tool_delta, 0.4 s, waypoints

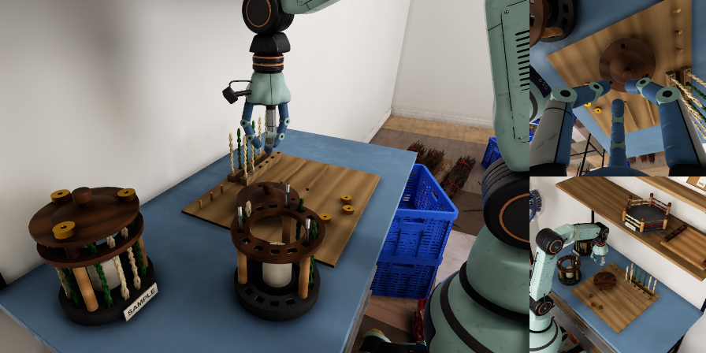R 4 255 637, -1 100 0, -16 0 99, 23, tips 0 -19 146, 17 9 147, -17 10 146. Base. Camera 1258, 0 47 88, 100 0 0

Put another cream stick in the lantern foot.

R526620513499499555501t500500500i500500500m500500500 B500500500
